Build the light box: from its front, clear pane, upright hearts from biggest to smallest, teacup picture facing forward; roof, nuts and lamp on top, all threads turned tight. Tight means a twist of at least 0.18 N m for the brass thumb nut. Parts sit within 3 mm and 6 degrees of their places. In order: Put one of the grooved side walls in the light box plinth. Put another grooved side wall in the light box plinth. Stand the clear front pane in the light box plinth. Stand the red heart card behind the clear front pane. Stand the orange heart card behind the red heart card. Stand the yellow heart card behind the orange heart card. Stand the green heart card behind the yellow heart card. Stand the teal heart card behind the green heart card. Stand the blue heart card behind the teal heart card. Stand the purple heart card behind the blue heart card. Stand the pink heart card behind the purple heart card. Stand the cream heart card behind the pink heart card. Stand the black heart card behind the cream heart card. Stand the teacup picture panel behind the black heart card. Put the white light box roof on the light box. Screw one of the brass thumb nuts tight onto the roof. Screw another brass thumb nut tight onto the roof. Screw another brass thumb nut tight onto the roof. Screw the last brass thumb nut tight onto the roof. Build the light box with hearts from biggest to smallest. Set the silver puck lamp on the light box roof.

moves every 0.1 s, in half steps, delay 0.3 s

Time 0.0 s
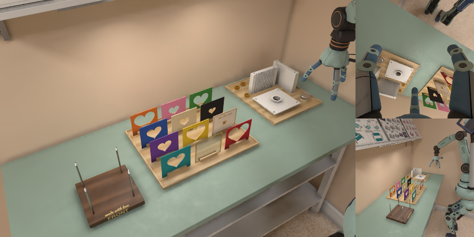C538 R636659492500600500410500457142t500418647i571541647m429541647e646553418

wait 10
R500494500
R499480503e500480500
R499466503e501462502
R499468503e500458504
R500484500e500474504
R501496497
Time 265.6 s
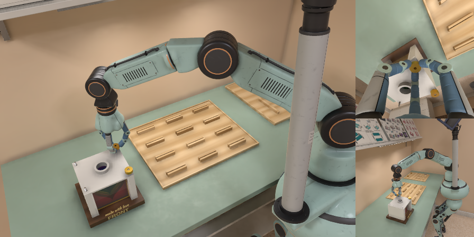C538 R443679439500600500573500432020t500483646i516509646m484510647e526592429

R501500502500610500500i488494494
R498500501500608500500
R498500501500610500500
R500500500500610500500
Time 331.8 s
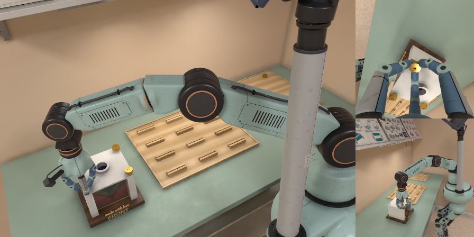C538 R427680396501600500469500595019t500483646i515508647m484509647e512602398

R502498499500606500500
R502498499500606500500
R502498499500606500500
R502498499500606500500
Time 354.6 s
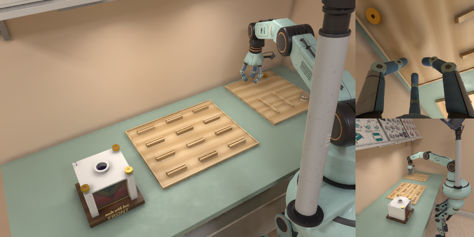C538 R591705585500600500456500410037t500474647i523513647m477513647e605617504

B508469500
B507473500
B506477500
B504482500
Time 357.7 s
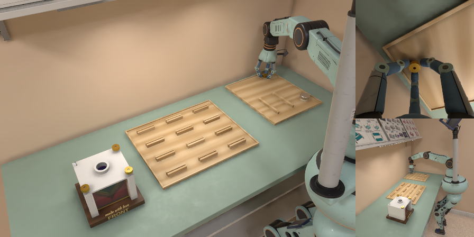C538 R611713604500600500455500411025t500479647i518510647m482510647e623623522

Rt500505498i493496496m508496496
Rt500509495i488493493m512493493
Rt500510495i487493493m513493493
hold
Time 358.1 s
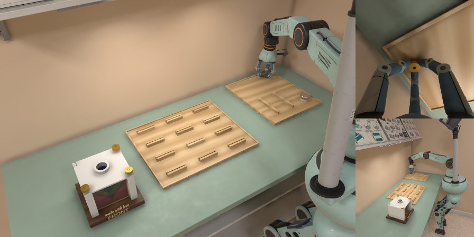C538 R611713604500600500455500411021t500481647i516509647m484509647e623623522

hold
R499476498m512492494
R493448494
R478430480500496500500
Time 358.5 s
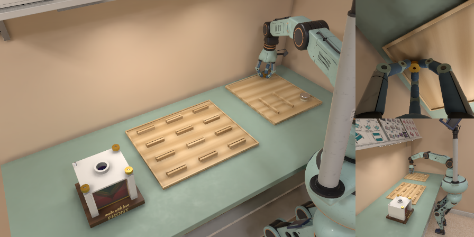C538 R611713604500600500455500411020t500482646i515509646m485509646e623623522

R461428463500490500500
R444436446500486500500
R433454435500484500500
R425468430498480501500
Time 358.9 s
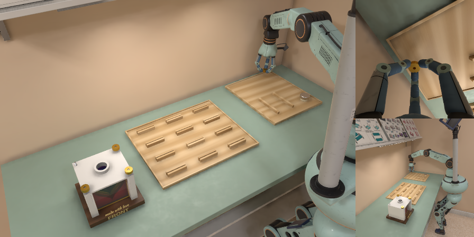C538 R608702601500600500457500410020t500482646i515509646m485509647e622614520

R422478429498478501500
R424484428498478501500i489492494
R424486426500476500500
R424486426500474500500
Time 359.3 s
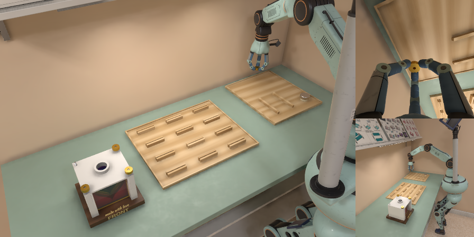C538 R593692587500600501470500405020t500482646i515509646m485509647e615595512

R422486427498474501500
R424486428497474499500
R424486428497472499500
R422486429500472500500
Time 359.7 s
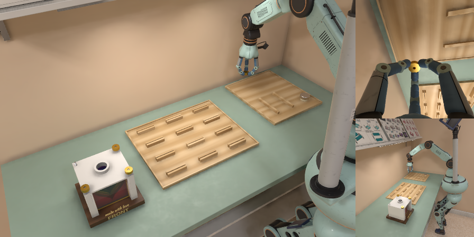C538 R575689569500600501490501400020t500482646i515508646m485509646e605582501

R422486429500472500500
R424486428498470501500
R424486426498470501500
R424486428498470501500m511492494
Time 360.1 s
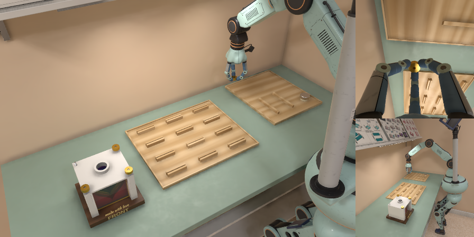C538 R560686555500600501509501400020t500482646i515508646m485509646e600578494

R421488425498470501500
R424488428501470502500
R422486427501468502500
R424486428498470501500
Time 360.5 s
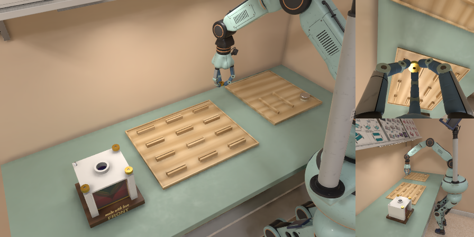C538 R541683537500600500534500406020t500482646i515508646m485509646e591574484

R424486428498470501500
R424486426500470500500
R422486427500472500500
R424488426498472501500
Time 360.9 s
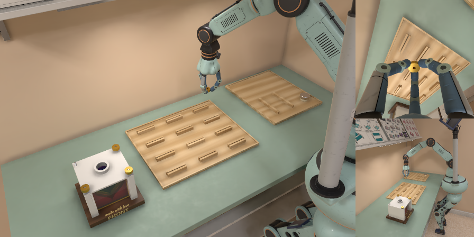C538 R525680521500600500555500416020t500482646i515508646m485509646e584573477

R424488428498472501500
R424486426500472500500
R424486428500474500500
R424488428499476503500
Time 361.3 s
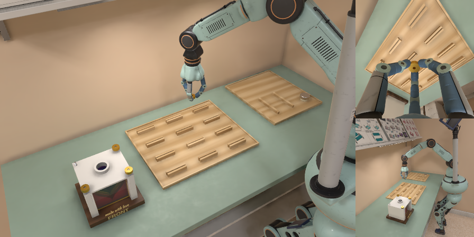C538 R508677505500600500572500430020t500482646i515508646m485509646e576576470

R424488426499476503500t500510496m510491494
R424486426500478500500
R424488428500478500500
R424488428498480501500
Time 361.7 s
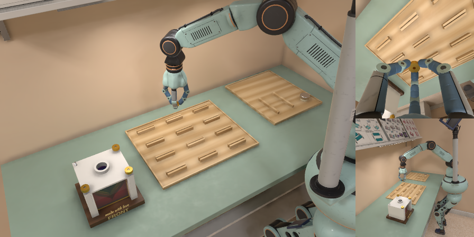C538 R493675491500600500582500443020t500482646i515508646m485509646e570580464

R427488429498482501500
R440490441501486502500
R456492457501490502500
R476496477500494500500
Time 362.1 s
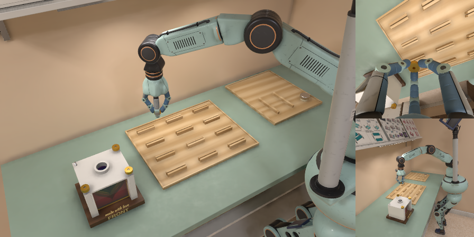C538 R475671473500600500591499459020t500481646i515508646m484508646e557593454

R491500493
Ri490493495m511493494
hold
hold
